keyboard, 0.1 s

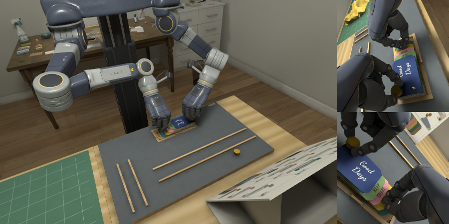R -59 526 577, -9 99 -5, 56 1 -83, 0, tips 15 41 124, 23 48 125, 6 49 125, -10 43 58, -22 40 53. L 59 506 609, -1 100 0, 74 1 67, 1, tips 4 -35 125, 27 -57 126, 7 -45 69, -10 -41 62, -22 -41 56. Base. Camera 571, -4 61 79, 100 6 0

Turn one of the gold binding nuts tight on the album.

L> z3 thumb -1 1 0
